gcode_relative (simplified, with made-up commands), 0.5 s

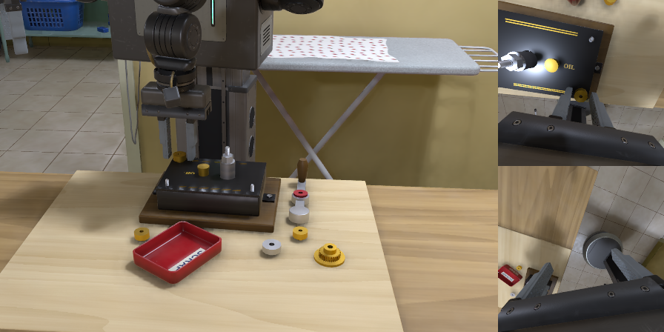R 457 -193 1138, 1 1 -100, -73 -68 -1, 110. L 478 119 963, 0 0 -100, 7 -100 0, 33. Base. Camera 1326 458 1390, -87 -22 -45, -25 97 1

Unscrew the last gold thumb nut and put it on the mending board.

T2 G91 G1 X0.0 Y-0.1 Z-2.1 A0.0 B0.1 C-0.8 S0.1
